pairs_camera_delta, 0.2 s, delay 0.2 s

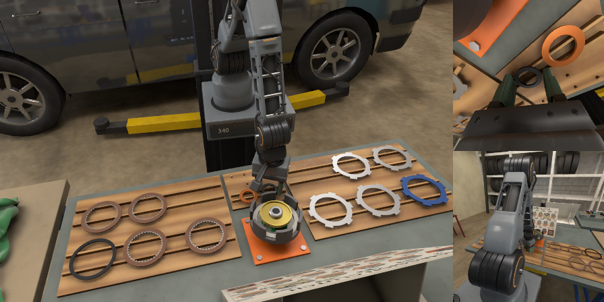R 126 101 885, 5 77 64, -95 -16 27, 51. Base. Camera 673, -5 -77 -64

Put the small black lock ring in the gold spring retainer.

position x=+0 y=-3 z=-3 grip=-11
